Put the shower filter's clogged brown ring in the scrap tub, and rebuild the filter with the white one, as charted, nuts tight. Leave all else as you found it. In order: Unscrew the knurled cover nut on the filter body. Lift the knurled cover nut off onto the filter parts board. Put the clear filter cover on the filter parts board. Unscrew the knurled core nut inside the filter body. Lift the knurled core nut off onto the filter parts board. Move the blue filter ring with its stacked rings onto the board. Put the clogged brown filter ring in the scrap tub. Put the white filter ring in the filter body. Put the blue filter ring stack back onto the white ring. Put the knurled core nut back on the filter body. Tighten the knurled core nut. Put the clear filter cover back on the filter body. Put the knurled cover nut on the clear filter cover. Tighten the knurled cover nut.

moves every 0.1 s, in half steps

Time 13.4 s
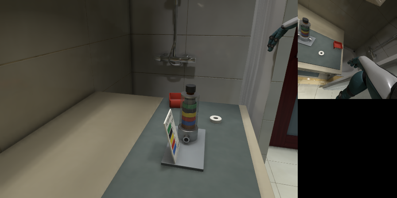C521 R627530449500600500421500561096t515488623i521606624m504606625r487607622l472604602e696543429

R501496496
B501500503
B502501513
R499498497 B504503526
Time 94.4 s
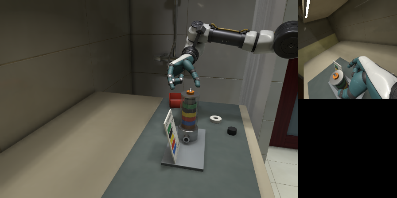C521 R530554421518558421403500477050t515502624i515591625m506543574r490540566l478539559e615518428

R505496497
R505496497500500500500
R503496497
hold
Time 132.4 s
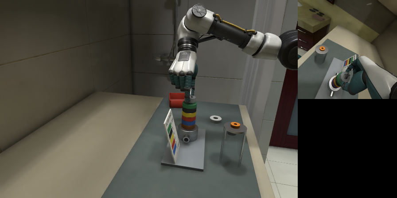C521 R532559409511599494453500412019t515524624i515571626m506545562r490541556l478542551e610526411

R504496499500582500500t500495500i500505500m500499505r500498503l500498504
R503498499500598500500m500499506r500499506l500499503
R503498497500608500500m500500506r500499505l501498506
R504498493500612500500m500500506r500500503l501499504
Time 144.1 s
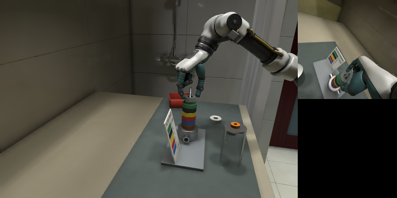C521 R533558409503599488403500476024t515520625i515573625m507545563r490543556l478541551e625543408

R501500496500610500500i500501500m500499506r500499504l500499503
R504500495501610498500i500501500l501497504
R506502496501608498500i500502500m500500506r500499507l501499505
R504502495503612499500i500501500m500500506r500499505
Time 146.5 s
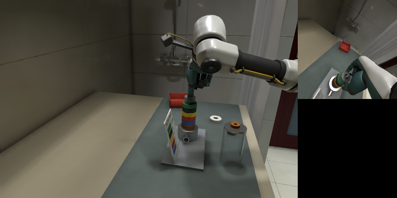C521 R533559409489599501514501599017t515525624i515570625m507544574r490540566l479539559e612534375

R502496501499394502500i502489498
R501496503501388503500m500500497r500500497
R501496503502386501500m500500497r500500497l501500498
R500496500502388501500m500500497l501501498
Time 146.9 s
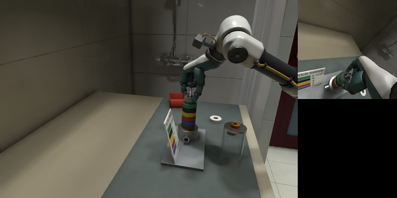C521 R533559409491599492438500579016t515526624i516569625m507544570r490540562l479539556e624547382

R500496500500390500500t501511497m500500497r500500497l500501498
R500496500500392500500m500500497r500500497l500500498
R499494497500392500500
R499494497498390499500m500500497r499501498l500501498
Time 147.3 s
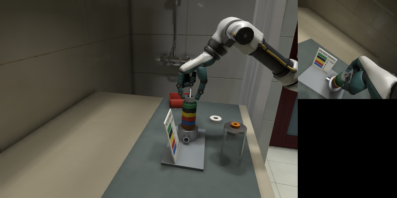C521 R533559409499599489401500511016t515526624i516569625m507544566r491540559l479540553e627547400

R499492497498386499500
R499492497498388499500
R499492497498390499500m500501498r500501499l500501499
R501490496498408499500
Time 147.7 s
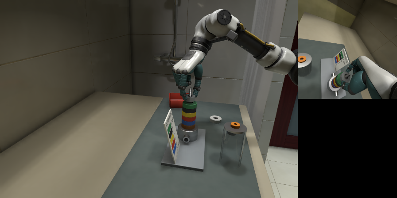C521 R532559409508599492425501434016t515525624i516568625m507544564r490541557l478541552e618535412

R501492496498450499500
R503494497498484499500r500501499
hold
hold
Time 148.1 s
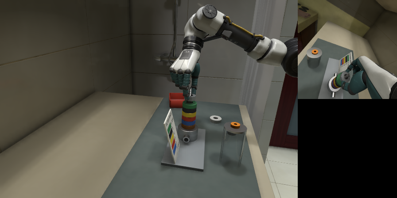C521 R533558409510599493441500419016t515525624i516568625m507545563r490542556l478542551e613530412

hold
hold
R502496501
hold
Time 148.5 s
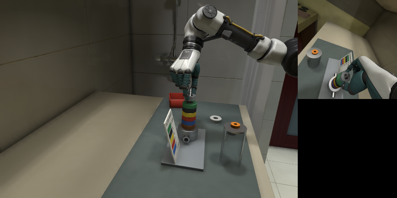C521 R532558409510599492441500419016t515525624i516568625m507545563r490542556l478542551e613530412

hold
hold
R503486499
R503474499
R503452499
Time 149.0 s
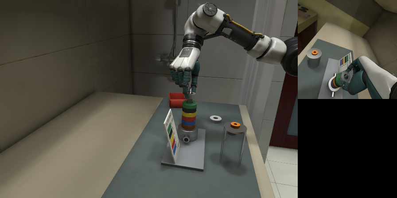C521 R532556409510599493441500419016t515526624i516568625m507545563r490542556l478542551e613529412

R504436499
R507424504502510501500
R510430514500520500500
R516474533500526500500
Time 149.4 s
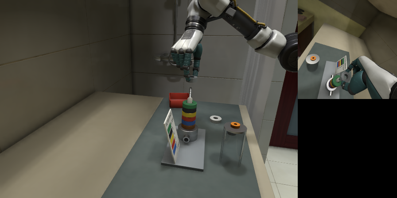C521 R533542411509599492435500424016t515526624i516568625m507545563r490542556l478542551e612526415

R520526549500528500500
R521566556500526500500
R522582554500522500500
R521588549500520500500
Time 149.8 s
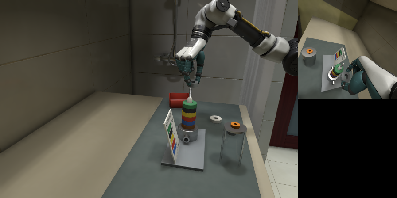C521 R537553422508599491422500437016t515526624i516568625m507545563r490542556l478542551e622532423

R521592545500518500500
R520594542500518500500
R516592539500518500500
R515594537502518501500
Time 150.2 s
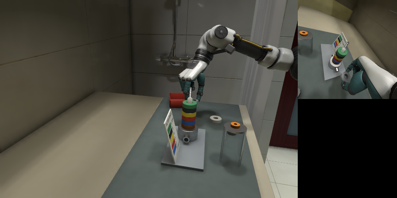C521 R541574432507599489414500448016t515526624i516568625m507545563r490542556l478542551e632538427

R515594532502518501500
R510580520501514503500
R507560511501510503500t502511498r500501499
R504540501502506501500
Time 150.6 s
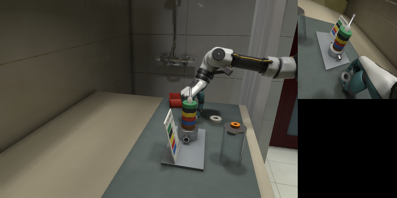C521 R542591437505599489410500457016t515526624i516568625m507545563r490542556l478542551e635541426

R503524499
R501508496
hold
R503498497500500500500
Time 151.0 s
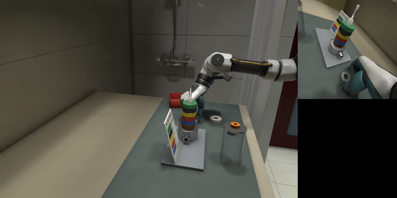C521 R543595437505599489409500459016t516526624i516568625m507545563r490543556l478542551e635542425

R503498499
Rt501509498i501493498
Rt500503500i500498500
Rt500499500i500501500
Rt500497500i500503500
R503496499t500495500i500505500
R501482498t500483500i500516500m500499505r500498504l500499501
R501464496498500499500t499485500i499513500m500499506r500499504l501498505
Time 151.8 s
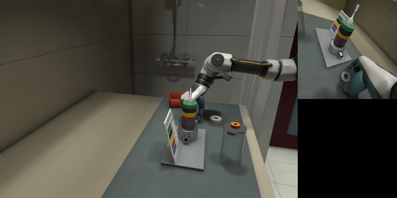C521 R543594438505599489409500459026t516519625i516576625m507545563r490542556l478541551e635542426

R499450496492504499500t499489500m500500506r500498507l500499504
R496444492484506497500m499500506l500499503
R487444487477510494500m499500506r500500504l500500502
R481446481472512490500r500500502
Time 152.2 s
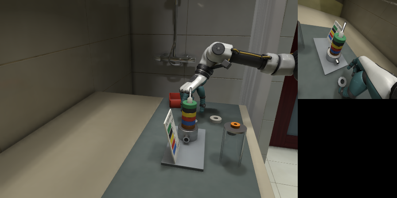C521 R541584436507597479407498463041t515508625i515585625m506544572r490540563l478540556e634539428

R478446478470514490500r500500502l500500502
R477448475469514492500r500500502
R479452474469514492500l500500502
R479452474469514492500r500500501
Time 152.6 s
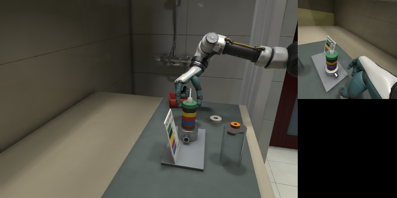C521 R536574430510589456404497473041t515508625i515585625m506544574r490541565l478540558e628534429

R480460477469514492500
R484470480469512492500
R487484483469512492500l501499501
R490496486473512493500
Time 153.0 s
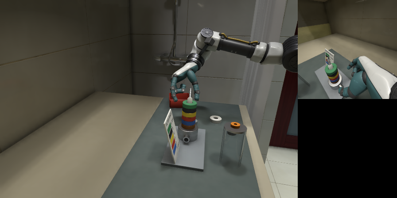C521 R532567426510576436402498482041t515508625i515585625m506544574r490541566l478540559e623529428

R495506490479510495500
R500510494487506496500
R503508497494504498500
hold
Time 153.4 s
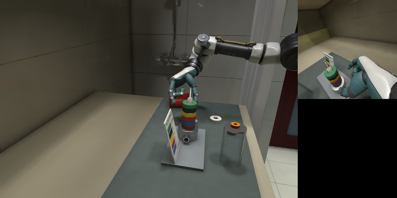C521 R531569424509568427401500488041t515508625i515585625m506544574r490540566l479539560e622528428

R503496497500500500500
hold
hold
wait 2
R503494497
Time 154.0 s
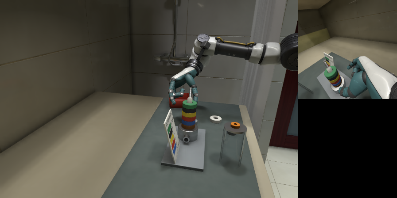C521 R531569424509568427401500488041t515508625i515585625m506544574r490540566l479539560e622528428

hold
hold
hold
R506502489
R508512477
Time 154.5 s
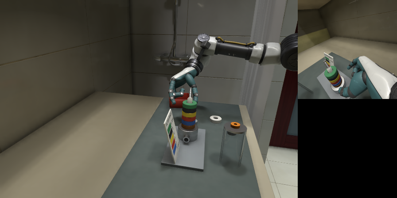C521 R531569424509568427401500488041t515508625i515585625m506544574r490540566l479539560e622529428

R508520465
R507524460
R507526460
R507526460
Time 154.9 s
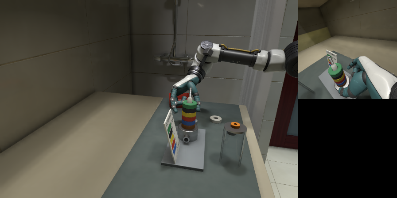C521 R532575416509568427401500488041t515508625i515585625m506544574r490540566l479539560e625534425

R508522465
R507516473
R506508483
hold
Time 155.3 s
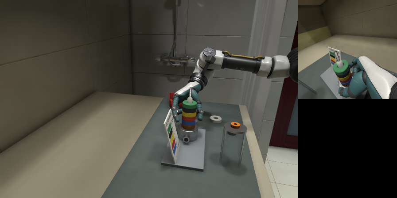C521 R533580411509568427401500488041t515508625i515585625m506544574r490540566l479539560e627538422

hold
hold
Rt500504500i500495500
hold
Ri500495500
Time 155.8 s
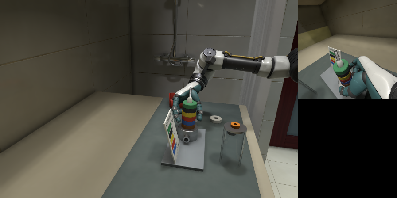C521 R533580411509568427401500488036t515511625i515580625m506544574r490540566l479539560e627538422

Rt500503500i500495500
Rt499503500i500495500
Rt500503500i500495500
Rt500504500i500495500
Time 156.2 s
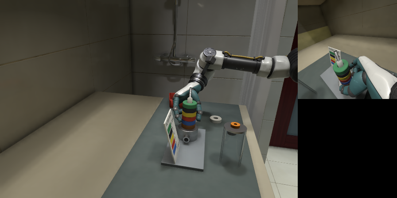C521 R533580411509568427401500488031t515514625i515576625m506544574r490540566l479539560e627538422

Rt500504500i500501500
Rt500504500i500501500
Rt500505500
Rt500505500
Rt500505500
Rt500504499i500495500
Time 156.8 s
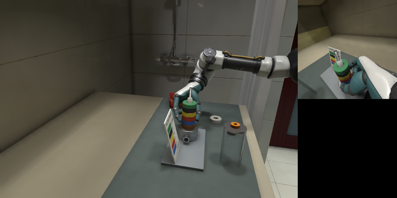C521 R533580411509568427401500488025t515520625i515577625m506544574r490540566l479539560e627538422

R501496498t501511498i502487498m500500497r500500498l500500498
Rt501518496i502479496r500500497
Rt501519495i502480495m500500497l501500497
R503488497t502521495i502479495m500500497r500500497l501501497
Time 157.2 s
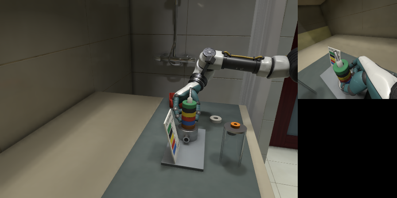C521 R533580411509568427401500488023t515521624i515574625m506544571r490540563l479539558e627538422

R503476497m500500497r500500497
R503458499m500500497l500500498
R503440499m500500497r499500497l500500498
R503424499
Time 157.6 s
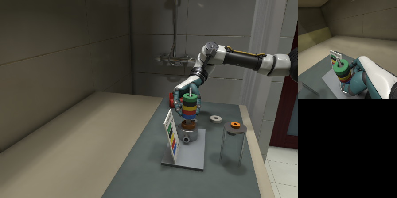C521 R533572411509568427401500488023t515521624i515574625m506544568r490540560l479539555e628538424

R503414497m501500497r500501497l500501498
R503408497
R503406497m500500497r500501498l500501498
R505406497
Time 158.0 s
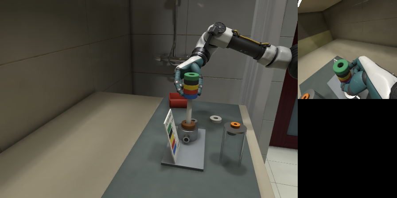C521 R533554411509568428401500488023t515521624i515574625m507544564r490541558l479540553e629535428

R508406496
R523424493m500501499r500501499l500501499
R545456486
R563500481
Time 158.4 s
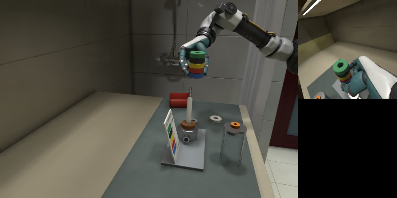C521 R537540410509569428401500488023t515521624i515574625m506545563r490542556l478542551e633533433

R573538478
R573562478
R568574479
R561584480
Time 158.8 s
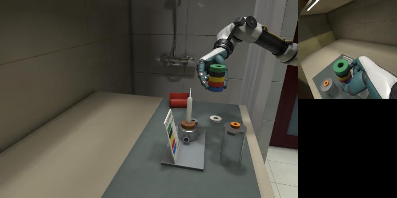C521 R552551405509568427401500488023t515521624i515574625m506545563r490542556l478542551e651538441

R552588484
R542592487
R534596488
R525600489
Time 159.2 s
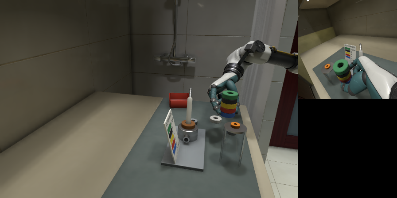C521 R562572403509568427401500488023t515521624i515574625m506545563r490542556l478542551e662543439

R517598493
R512590496
R505570497
R501550498
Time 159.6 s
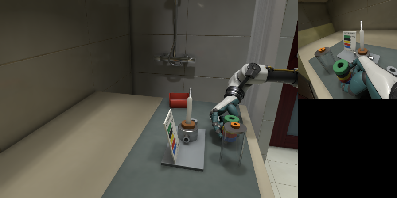C521 R564591402509568427401500488023t515521624i515574625m506545563r490542556l478542551e663549431

R501530498
R501516498
hold
hold
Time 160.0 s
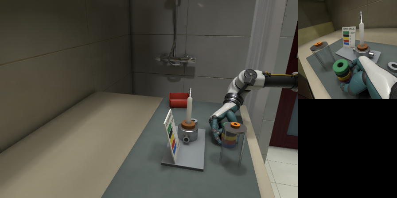C521 R564596402509568427401500488023t515521624i515574625m506545563r490542556l478542551e662550429

Rt501516497i501485497r500501499
Rt500505499i500495499r500501500
Rt500499500i500501500r500499500
R500498500t500497500i500503500r500499500
R498492512t500495500i500505500
R497486527t499489500i500510500m500499505r500499504l500498504
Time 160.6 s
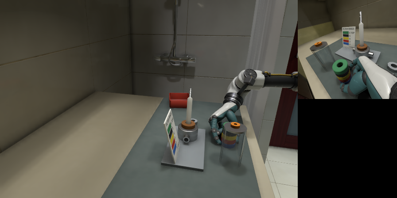C521 R564595403509568427401500488028t516518625i515577625m506545563r490542556l478542551e662550429

R494476542t499491500i500507500m500499506l500499503
R493470552t500495500i500503500m500500506r500499507l501498506
R492468554502504501500m500500506
R490468549506510500500m500500506r500500504l500500503
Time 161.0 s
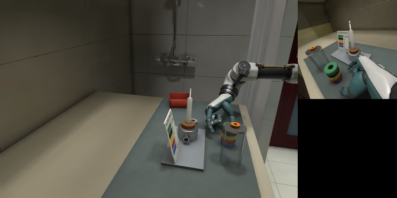C521 R562591414508569428401500489039t515510625i515583625m506544569r491540563l479539557e660544436

R480464533511518497500l500500502
R467460516516524497500r500500502l500500502
R458456501518528497500
R450452492518528497500
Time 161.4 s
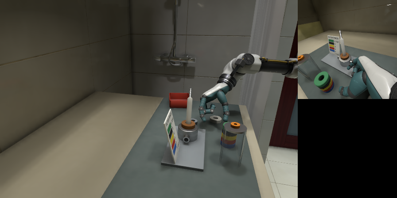C521 R556583419499575434400502505038t515510625i515583625m506544574r491540565l479539559e661543438

R444452485520530498500
R442456483520530496500
R445460482518530496500
R449466483518528497500
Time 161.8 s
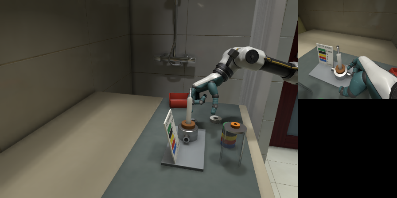C521 R543574417488584447404503527038t515510625i515583625m506544574r491540565l479539559e652550426

R459482484518526497500
R468496487518524497500
R482506490513520498500
R494510494509514499500
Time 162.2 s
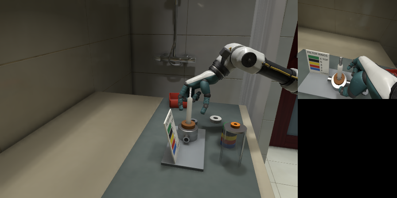C521 R536573415481589459410501543038t515510625i515583625m506544574r491540565l479539559e644553412

R499506497
R501500498
hold
hold
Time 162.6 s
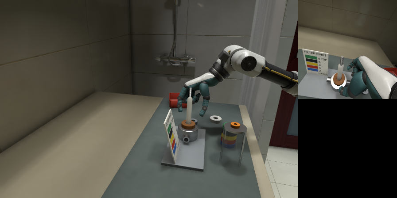C521 R535575415480590461411500546038t515510625i515583625m506544574r491540565l479539559e644554410

hold
hold
R501498498
hold
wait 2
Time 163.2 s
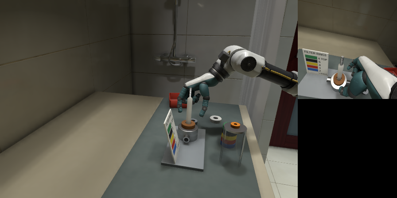C521 R535575415480590461411500546038t515510625i515583625m506544574r491540565l479539559e644554410

R497512491
R494528481
R492536474
R493532477
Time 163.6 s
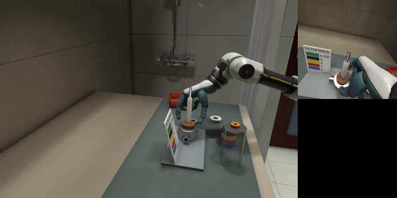C521 R534581411480590461411500545038t515510625i515583625m506544574r491540565l479539559e643555406

R497520484
R500506494
hold
hold
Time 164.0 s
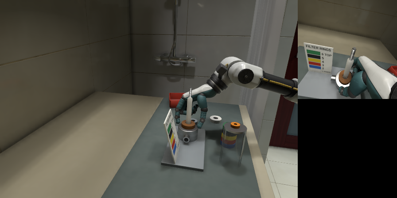C521 R533583410480590461411500546038t515510625i515583625m506544574r491540565l479539559e643556404

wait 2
Rt500504500i500495500
hold
Ri500495500
Rt499504500i500495500
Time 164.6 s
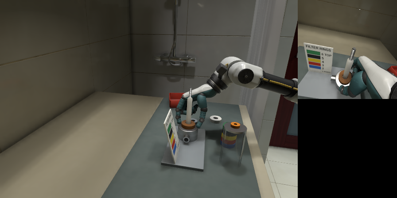C521 R533583410480590461411500546033t515513625i515579625m506544574r491540565l479539559e643556404

Ri500495500
Rt500504500i500495500
Rt500504500i500495500
Rt500504500i500501500
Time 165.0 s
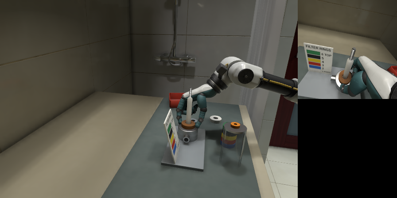C521 R533583410480590461411500546027t515517625i515574625m506544574r491540565l479539559e643556404

Rt500504500i500501500
Rt501505499i501494499
Rt501514497i502484497m500500498r499500498l500500498
Rt502522494i503476494m500500497r500500497
R501492498t502524494i503475493m500500497l501500497
R501484498t502524494i503475493m500500497r500500497
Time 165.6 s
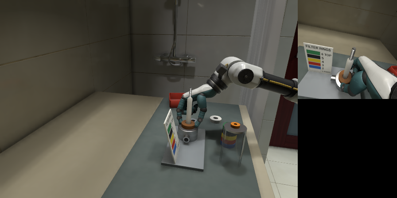C521 R533583410480590461411500546023t515520624i515573625m506544571r490540563l479539557e643556404

R501476498m500500497r500500497l501501498
R503468499m500500497l500501498
R503464499m500500497r500500497l500500498
R503464499m500500497l500500498
